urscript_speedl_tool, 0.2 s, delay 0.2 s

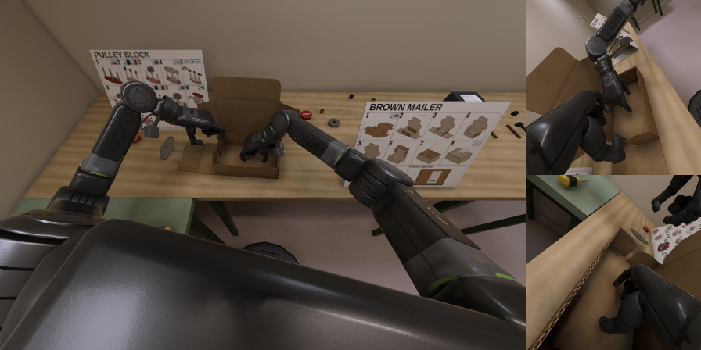R -34 578 410, 0 100 1, -100 -1 7, 43, tips 15 8 124, 14 88 125, 7 43 74, -10 40 66, -22 39 60. L -173 451 393, 10 99 3, -96 11 -26, 28, tips 16 -17 106, 16 -77 108, 6 -43 74, -9 -40 66, -21 -39 59. Base. Head 14 59. Camera 595, 0 86 51, 100 0 0

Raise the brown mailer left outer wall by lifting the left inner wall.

speedl(in_tool([0.000, 0.000, 0.000, 0.00, 0.00, 0.00]), a=5) # right
rq_move(154) # right
set_thumb([0.000, 0.005, -0.001]) # right
set_index([-0.001, -0.005, 0.001]) # right
set_middle([0.000, 0.000, 0.000]) # right
set_ring([0.000, 0.000, 0.000]) # right
set_little([0.000, 0.000, 0.000]) # right
speedl(in_tool([0.003, -0.001, 0.004, 0.00, 0.00, 0.00]), a=5) # left
rq_move(181) # left
set_thumb([0.000, 0.000, 0.000]) # left
set_index([0.000, 0.000, 0.000]) # left
set_middle([0.000, 0.000, 0.000]) # left
set_ring([0.000, 0.000, 0.000]) # left
set_little([0.000, 0.000, 0.000]) # left
set_base([0.000, 0.000, 0.00])
set_head([0.00, 0.00])
